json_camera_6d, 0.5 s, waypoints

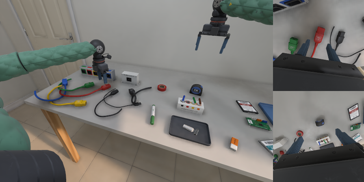R 397 -228 659, 0 83 56, 85 29 -43, 110. L -225 -75 801, 0 83 56, 69 41 -60, 57. Camera 466, 0 -83 -56
{"right": {"position": [0.397, -0.228, 0.659], "rotation": [0.524, -0.480, 0.704, 0.852, 0.292, -0.434], "gripper": 0.110}, "left": {"position": [-0.225, -0.075, 0.801], "rotation": [0.723, -0.388, 0.572, 0.691, 0.409, -0.596], "gripper": 0.057}}

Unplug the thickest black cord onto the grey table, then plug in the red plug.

{"right": {"position": [0.397, -0.229, 0.659], "rotation": [0.523, -0.479, 0.705, 0.852, 0.293, -0.434], "gripper": 0.110}, "left": {"position": [-0.225, -0.026, 0.836], "rotation": [0.769, -0.367, 0.524, 0.639, 0.424, -0.641], "gripper": 0.049}}
